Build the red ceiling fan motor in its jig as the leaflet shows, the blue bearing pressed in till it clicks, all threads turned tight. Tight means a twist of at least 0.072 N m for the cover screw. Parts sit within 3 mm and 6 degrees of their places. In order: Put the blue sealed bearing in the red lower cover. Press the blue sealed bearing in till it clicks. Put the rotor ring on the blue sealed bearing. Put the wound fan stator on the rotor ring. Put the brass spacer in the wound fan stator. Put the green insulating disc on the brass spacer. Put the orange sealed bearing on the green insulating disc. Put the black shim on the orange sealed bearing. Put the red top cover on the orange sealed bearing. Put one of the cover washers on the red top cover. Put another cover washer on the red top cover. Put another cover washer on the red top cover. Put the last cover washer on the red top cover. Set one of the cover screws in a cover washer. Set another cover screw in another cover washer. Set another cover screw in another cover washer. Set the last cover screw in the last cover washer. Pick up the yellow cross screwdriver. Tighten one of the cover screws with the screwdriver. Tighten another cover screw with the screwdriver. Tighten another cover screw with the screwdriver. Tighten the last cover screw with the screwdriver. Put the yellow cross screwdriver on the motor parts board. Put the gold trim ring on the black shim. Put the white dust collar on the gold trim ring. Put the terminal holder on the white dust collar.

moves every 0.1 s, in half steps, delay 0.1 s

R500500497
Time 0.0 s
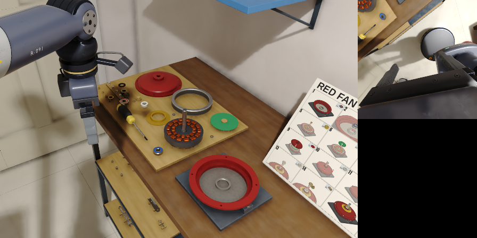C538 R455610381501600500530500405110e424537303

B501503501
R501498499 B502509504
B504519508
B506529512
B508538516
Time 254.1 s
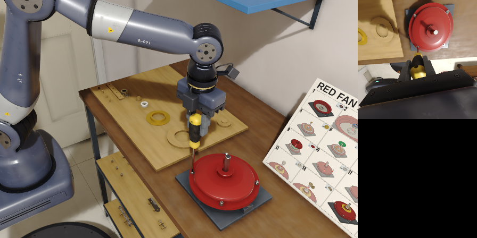C538 R515628400500600500555500416031e434546401

R499504494500620500500
R499504494500622500500
R497504495498622501500
R497504495498622501500
R496504495498622501500
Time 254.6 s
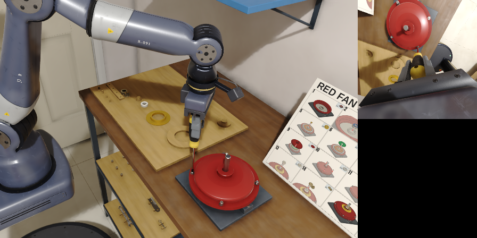C538 R515628399500600500459500409031e434546401

R496504495500620500500
R496504495498622501500
R495504498499622503500
R495504498498620501500
R494504501498612501500
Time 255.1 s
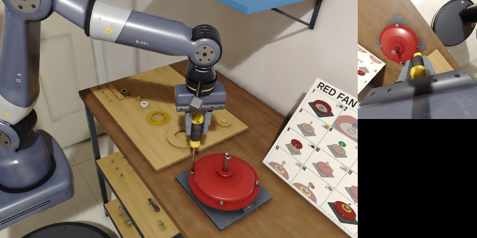C538 R514628398500600500400500509031e433545400

R496504500498572501500
hold
R499504498
hold
R499502498
R499496498500502500500
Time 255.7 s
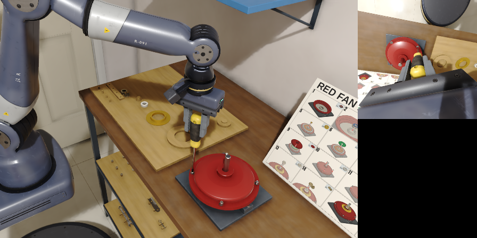C538 R514628399500600500413500549031e433545401

R499490498500494500500
R502488499500450500500
R502494499500404500500
R503498501500386500500
R503498501499382498500
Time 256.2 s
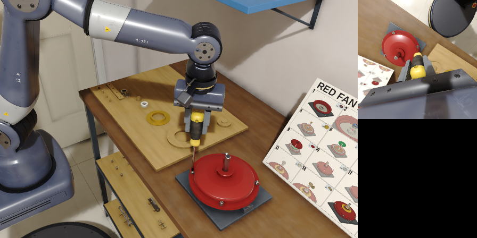C538 R514627398500600500400500505031e433545400

R503498501499380498500
R503500501500380500500
R502500504500382500500
R502498504502382499500
R500498504502380499500
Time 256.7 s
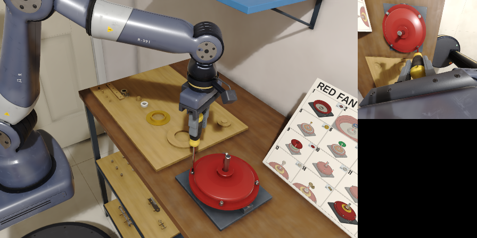C538 R515627399500600500452500412031e434545401

R500500504500380500500
R498500505500380500500
R497498504500380500500
R496498502499380498500
R495498503499382498500
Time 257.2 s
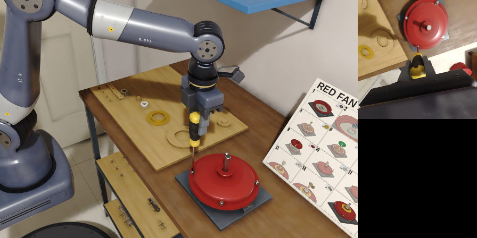C538 R515627400500600500559500419031e434546401

R495498503500380500500
R494498501500380500500
R495500498502380499500
R495498498502380499500
R495498498500382500500
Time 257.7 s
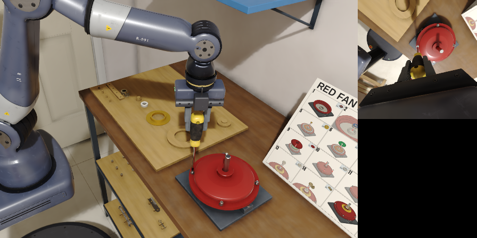C538 R514627400500600500596500528031e433545401

R494498496499380498500
R496500495499380498500
R496502495500390500500
R499508498500430500500
R500512500502482499500
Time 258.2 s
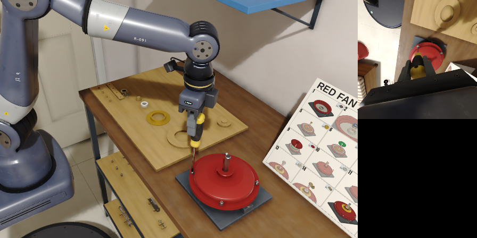C538 R513628400500600500531500595031e432545401

R500508500500542500500
R499508503500588500500
R502506504498610501500
R502506504498616501500
R503506501501614502500
